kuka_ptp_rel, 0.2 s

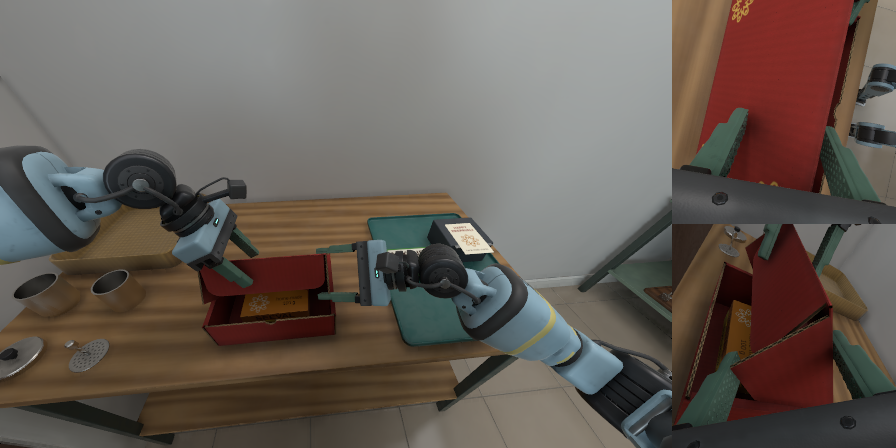R joints 65 37 -47 118 -100 40 -68, 480 -8 143, 26 92 -28, 74 -1 67, 75. L joints 127 47 -95 107 -71 68 -31, 493 135 165, 0 -42 -91, -100 -2 1, 62. Torso joints 387. Base. Camera 206 -7 499, 76 -7 -65, -9 -100 0

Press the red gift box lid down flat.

R: PTP_REL {A1 0.11, A2 -0.04, A3 0.01, A4 -0.22, A5 0.49, A6 0.12, A7 -0.44}
R: GRIP(86.9)
L: PTP_REL {A1 -0.09, A2 -0.17, A3 0.02, A4 -0.38, A5 0.03, A6 0.05, A7 -0.22}
L: GRIP(60.9)
